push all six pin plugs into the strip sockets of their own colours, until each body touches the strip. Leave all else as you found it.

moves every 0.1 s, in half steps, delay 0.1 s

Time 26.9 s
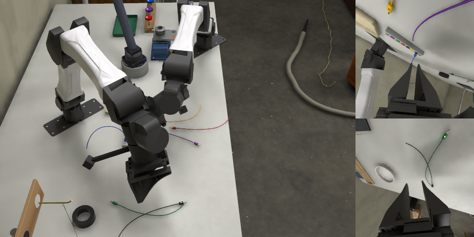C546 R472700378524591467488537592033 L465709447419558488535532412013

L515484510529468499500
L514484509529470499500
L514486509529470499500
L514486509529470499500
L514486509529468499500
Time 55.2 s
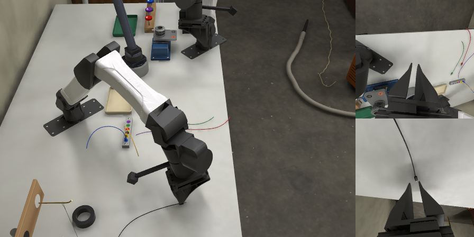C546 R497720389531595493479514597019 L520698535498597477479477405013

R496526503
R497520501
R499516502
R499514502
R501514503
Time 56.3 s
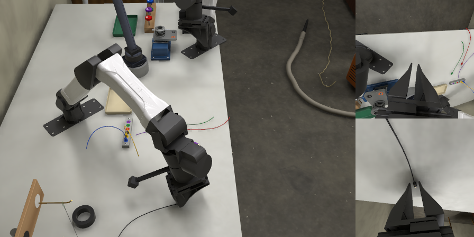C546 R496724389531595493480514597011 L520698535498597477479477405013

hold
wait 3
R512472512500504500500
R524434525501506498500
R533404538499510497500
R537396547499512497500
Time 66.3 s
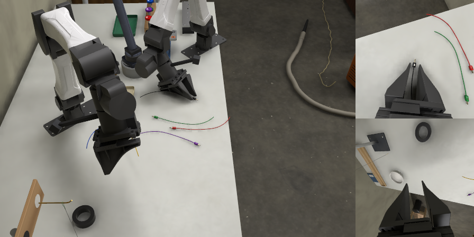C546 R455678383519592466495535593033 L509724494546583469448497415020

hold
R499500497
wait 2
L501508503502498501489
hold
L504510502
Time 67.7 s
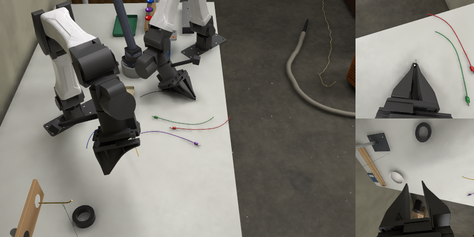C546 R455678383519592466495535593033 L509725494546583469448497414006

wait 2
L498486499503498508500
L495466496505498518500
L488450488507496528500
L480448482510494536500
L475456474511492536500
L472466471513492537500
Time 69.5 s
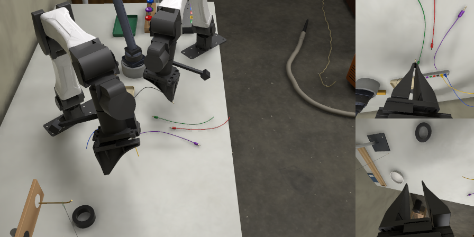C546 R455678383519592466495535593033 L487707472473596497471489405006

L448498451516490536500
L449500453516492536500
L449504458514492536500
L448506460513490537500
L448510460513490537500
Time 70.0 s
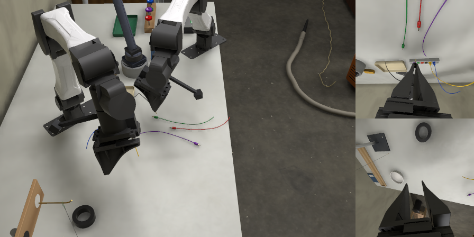C546 R455678383519592466495535593033 L474706461446584504480492402006

L449512462515492538500
L449516467515492538500
L448520475516492536500
L446526487516494532500
L447532495514496527500
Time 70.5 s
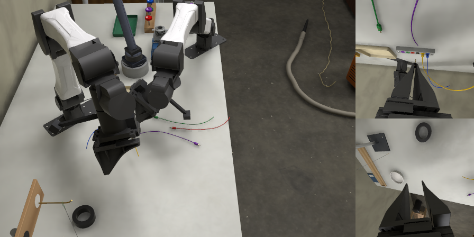C546 R455678383519592466495535593033 L461709454423563508488498401006

L458528500507496517500
L465522503504498511500
L477514507
hold
hold
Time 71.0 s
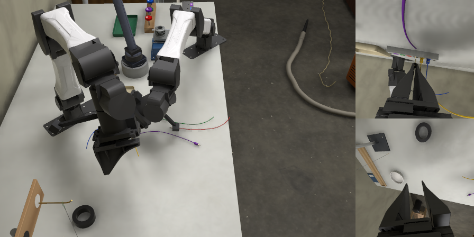C546 R455678383519592466495535593033 L454715453417555509490501400006

hold
hold
hold
L500496500500500500500
L501500498
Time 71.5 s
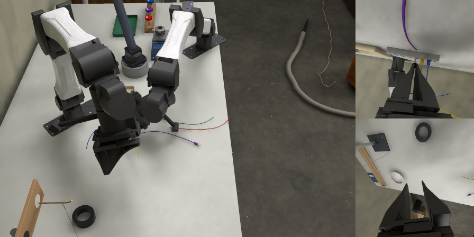C546 R455678383519592466495535593033 L454715453417555509490501400006

L497502501
L497506501500500500500
L496510503
L500514504503500499500
L505526507505500494500
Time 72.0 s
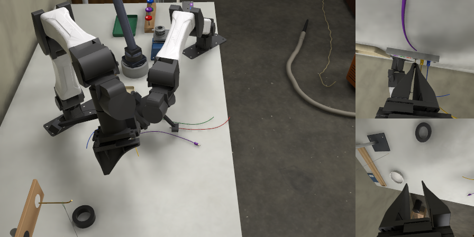C546 R455678383519592466495535593033 L454716453417555508491501400006

L507542512510500489500
L517556515511498485500
L522568519515496483500
L525580523517498479500
L529590527518498476500
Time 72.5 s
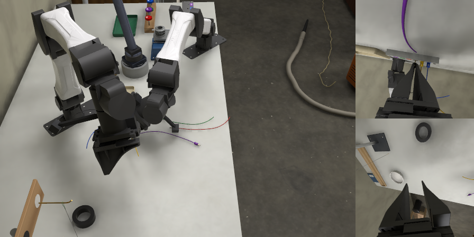C546 R455678383519592466495535593033 L455718453418556509491502400006

L536604531520498472500
L539618539524496467500
L548634543529496463500
L557642547531494459500
L557650552534496456500
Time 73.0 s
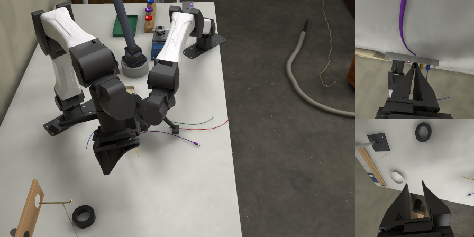C546 R455678383519592466495535593033 L455719453418557509491502400006

L563650550
L543620540527496466500
L525584526518498477500
L519558516513498486500
L510534511508498493500
L499510506503500499500
L496488500497502505500
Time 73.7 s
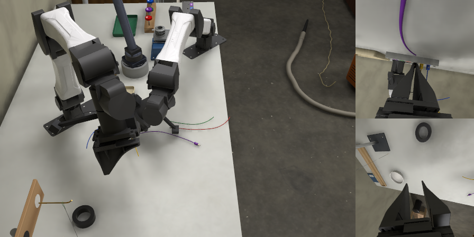C546 R455678383519592466495535593033 L454718453417556509490501400006

L494492499500502504500
L494500504502502501500
L494500504
hold
hold
L497500501500500500510
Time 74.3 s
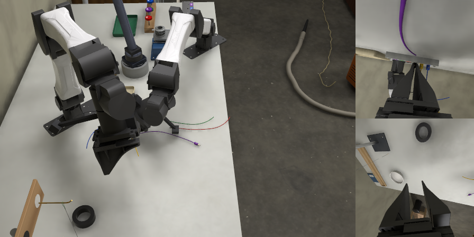C546 R455678383519592466495535593033 L454718453417555509490502400006

L497500501500500500507
hold
hold
L503496499
L508490497499500502500
L514482498
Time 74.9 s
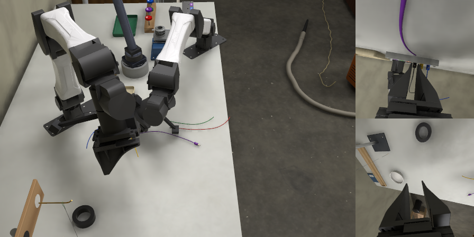C546 R455678383519592466495535593033 L455718453417555509491502400013

L529478496
L537478493504496500500
L534480494511490496500
L528486498519484493500
L529492505527480491500
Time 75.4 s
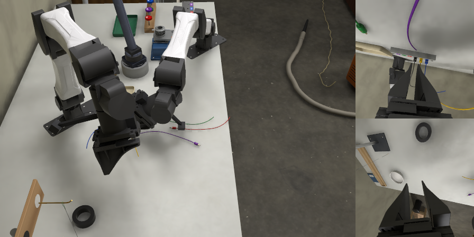C546 R455678383519592466495535593033 L461713452417556508494506400013

L530494508533476491500
L533494509535472492500
L531492510534472490500
L531492510534472490500
L528490511533472491500
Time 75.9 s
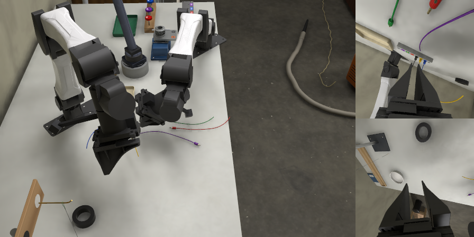C546 R455678383519592466495535593033 L467711454420560507515531406013

L530490512533472491500
L527490513533472491500
L525486512530472492500
L526486510530470492500
L527484513531470491500
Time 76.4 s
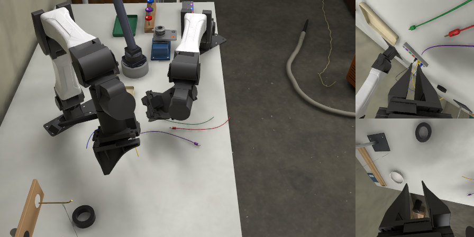C546 R455678383519592466495535593033 L473709457423563505537552423013

L525482512531470491500
L523484511530470492500
L521482508529470494500
L520484510529470494500
L520484510528470491500
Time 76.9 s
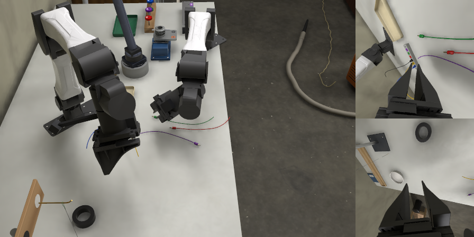C546 R455678383519592466495535593033 L478707460426567504556566450013

L520486510528470491500
L518490509530470492500
L518494509530468492500
L516494508530468492500
L515494505528468493500
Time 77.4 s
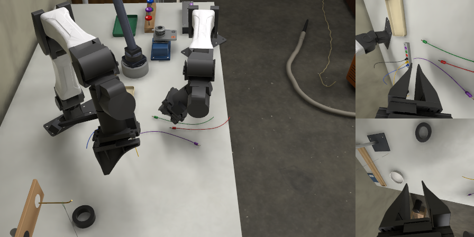C546 R455678383519592466495535593033 L482705462428570503568570479013

L514494502528468493500
L516492503528468493500
L515494501528468493500
L515494501526468492500
L514496502526468492500
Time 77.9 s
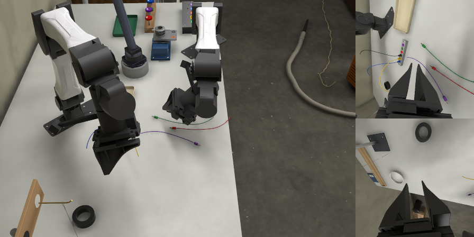C546 R455678383519592466495535593033 L485705463432573502572567517013

L514496502528468493500
L513498500528468493500
L512498497526468492500
L512502499528466493500
L512502497528466493500
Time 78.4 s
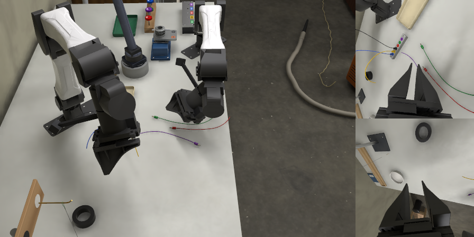C546 R455678383519592466495535593033 L488705463436576502567555549013

L512504497528466493500
L513504495525466494500
L513506495525466494500
L513508495526466492500
L512508493526466492500
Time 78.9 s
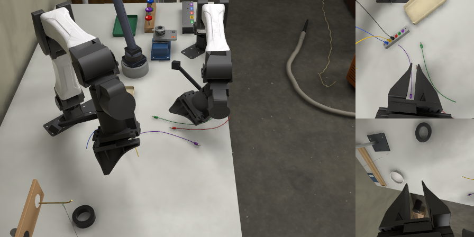C546 R455678383519592466495535593033 L490707462438579503552538577013

L511510492526466492500
L511512492525466494500
L511512490523466493500
L511516490524466492500
L511518490524466492500
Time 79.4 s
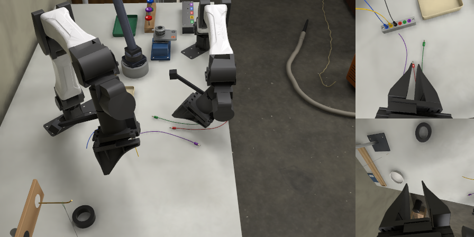C546 R455678383519592466495535593033 L493711461442581504530517594013

L509522491523468493500
L506528492520472494500
L503528495516478494500
L499524497511488496500
L497518501
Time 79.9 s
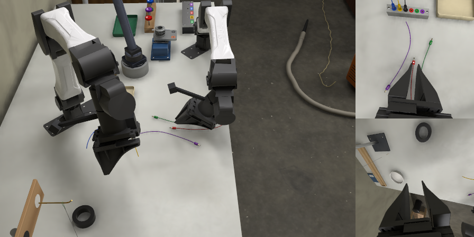C546 R455678383519592466495535593033 L493717459445583505509500600013

hold
hold
hold
L493514501502498505507
L490522502502496510500
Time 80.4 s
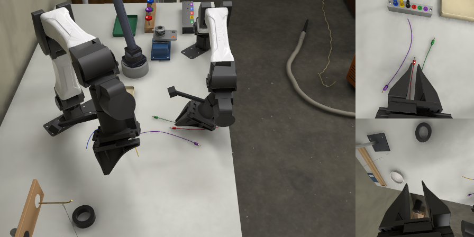C546 R455678383519592466495535593033 L493718459445583505508499600017

L488526503502498510500
L489524504
L493520501503498504500
L497516501
L496514503
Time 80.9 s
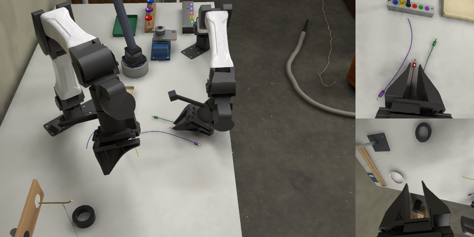C546 R455678383519592466495535593033 L492722459441580505506499600020

L499514502502500501500
hold
hold
L499510502502500501489
hold
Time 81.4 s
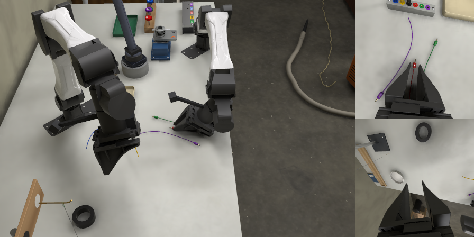C546 R455678383519592466495535593033 L491723459441580505506499600018

L499512502
hold
hold
hold
L499512502502500501491
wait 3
L498512504
hold
hold
L501492503494506499500
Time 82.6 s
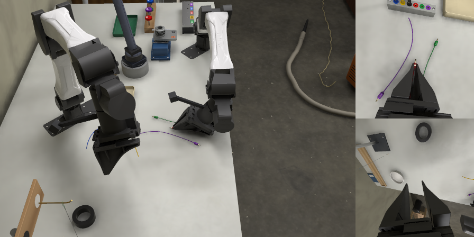C546 R455678383519592466495535593033 L491723459440580504506499600006

L500474500484514497500
L499462497476522495500
L496460494470526497500
L495458493466528497500
L494462495464528496500
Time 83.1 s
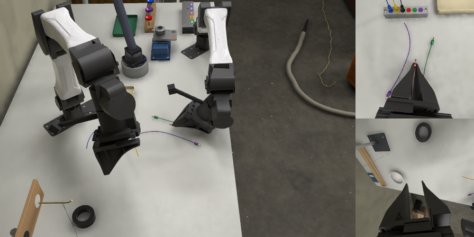C546 R455678383519592466495535593033 L491717459442582500522515596006

L492464494464530496500
L489470495466530497500
L487476498469530496500
L488480501469528494500
L488480501469528496500
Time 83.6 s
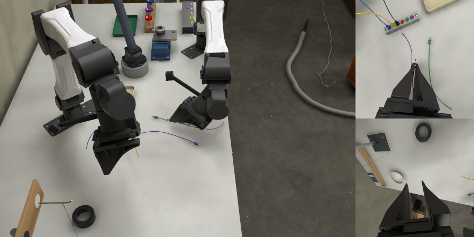C546 R455678383519592466495535593033 L489712458443582493542536583006

L487480500468530498500
L485480499468530498500
L482482500468530498500
L482482500468530498500
L482482500468530498500
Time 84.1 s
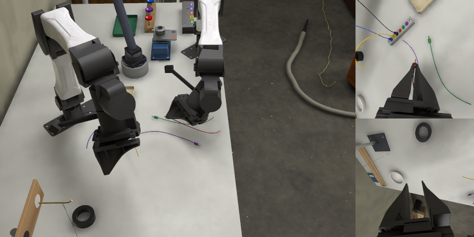C546 R455678383519592466495535593033 L485709458443581486562554557006

L482482500468530498500
L482484500468530498500
L482484500468530498500
L481486502468530498500
L479488503468530498500
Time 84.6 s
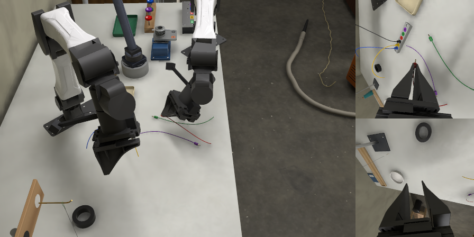C546 R455678383519592466495535593033 L482706458441578480573563527006

L479488501468530498500
L479488501467528500500
L479490501467528500500
L479490501470530499500
L478490500468530498500
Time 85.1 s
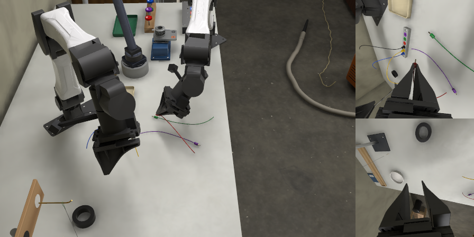C546 R455678383519592466495535593033 L478705458437574475577564497006

L478490500468530498500
L477492502468530498500
L478494500468530498500
L477496502468530498500
L475496501467530500500
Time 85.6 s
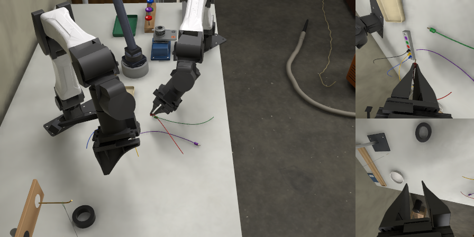C546 R455678383519592466495535593033 L473705458432568473573556460006

L474496503467530500500
L474498503468530498500
L475498501468530498500
L474500499468530498500
L473500500468528498500
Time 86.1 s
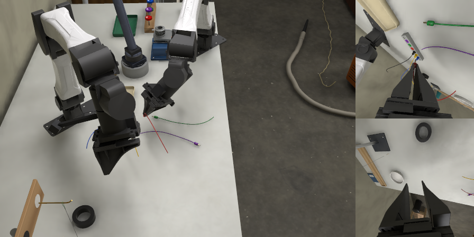C546 R455678383519592466495535593033 L467706458427563473560541432006

L473502500468528498500
L471504501469530501500
L471512500470530499500
L470520499472530498500
L470526499472530498500
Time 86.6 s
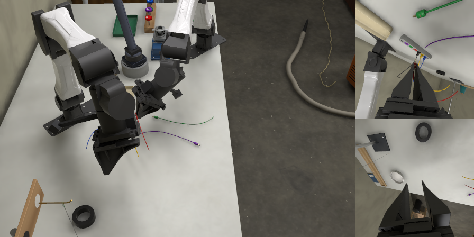C546 R455678383519592466495535593033 L461708458422558476543521412006

L470528499472530498500
L469530501474526499500
L470528499479522499500
L475520497485514499500
L480512495492506498500
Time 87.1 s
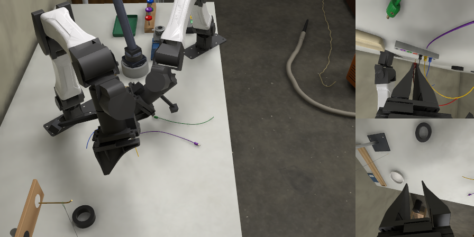C546 R455678383519592466495535593033 L455713457419555479526502403006

L487506496
L492506498498502499500
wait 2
L498504499
L499508502503500499500
L499514506505500498500
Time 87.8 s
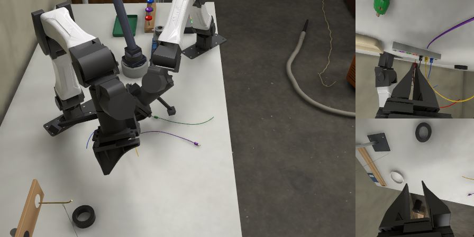C546 R455678383519592466495535593033 L454714456419555479525501403006

L501514507505500498500
L497512507
L496512505503500499500
L501514503
L505524509506498496500
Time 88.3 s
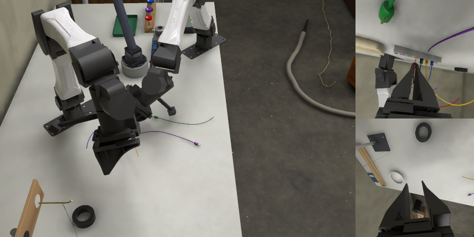C546 R455678383519592466495535593033 L454716457419556480526503403006

L509540518513498491500
L517554526519496489500
L524570534525496485500
L526582543528496483500
L529594550531494482500
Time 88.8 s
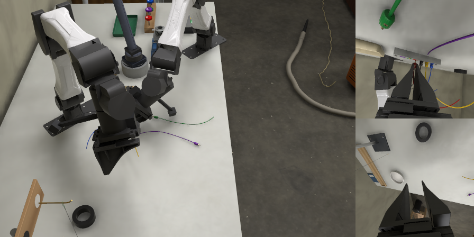C546 R455678383519592466495535593033 L454717457420557480526503404006

L534608558535494479500
L539622567539494474500
L548634576545492471500
L560652587552490465500
L562656598556490462500
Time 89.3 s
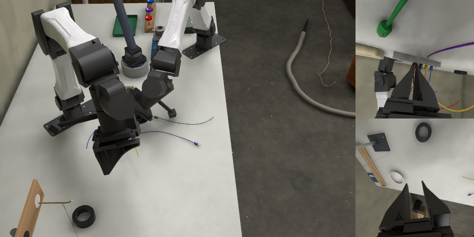C546 R455678383519592466495535593033 L455720458421558481526504404006

L565664604559490460500
L565658596556488462500
L553638583549490468500
L545618568542492473500
L538598556535494479500
L524574543526496483500
L514548527518498491500
L509522509508498497500
L496494500498502504500
L493486497496504505500
L496494500498502504500
L496500503501502503500
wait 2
L496498503499502502510
L496498503499502502507
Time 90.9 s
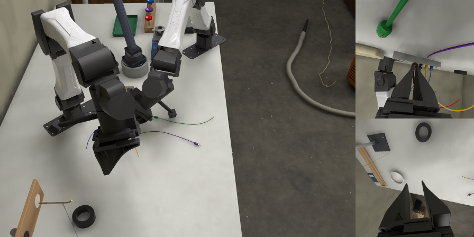C546 R455678383519592466495535593033 L454718457420556480526503403006

L500500500
hold
L500498500
L504492502
L511484505
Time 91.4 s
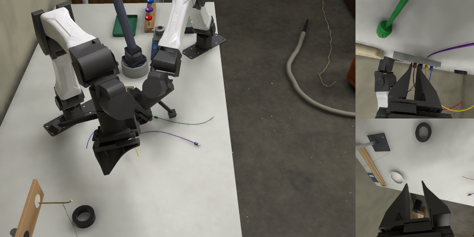C546 R455678383519592466495535593033 L454718457419556480526503403013

L523476507
L535466506500498500500
L532464502504492500500
L526466501509486500500
L521470501518478500500
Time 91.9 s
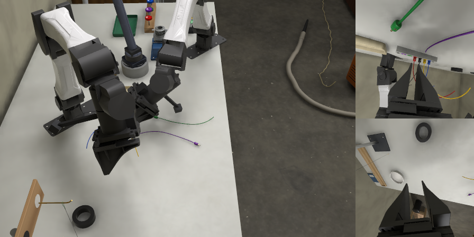C546 R455678383519592466495535593033 L460713458420557479530506405013

L521470501525474499500
L521470501529470499500
L521472503528470498500
L517482502525474499500
L513490502521480499500
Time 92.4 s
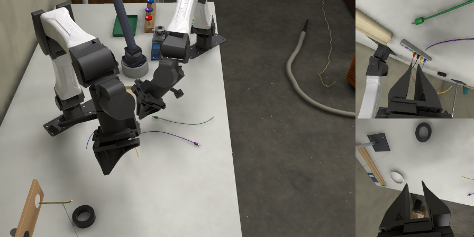C546 R455678383519592466495535593033 L465709460426563476549526417013

L509492500516484499500
L509498500516484499500
L513500502522478500500
L516500503529472499500
L517496506532470498500
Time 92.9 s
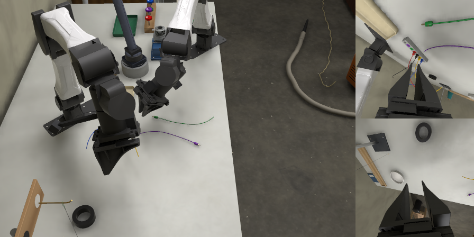C546 R455678383519592466495535593033 L467707460430567475561538431013

L515496505532470498500
L514496507532470498500
L513498506532468498500
L513500506532468498500
L513502504530470497500
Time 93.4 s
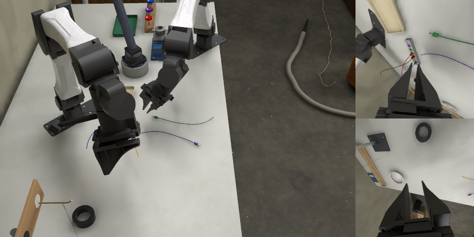C546 R455678383519592466495535593033 L470706462437575477576551460013

L513502504530470497500
L511502505532470498500
L511502505532468498500
L511502505532468498500
L512504508532468498500
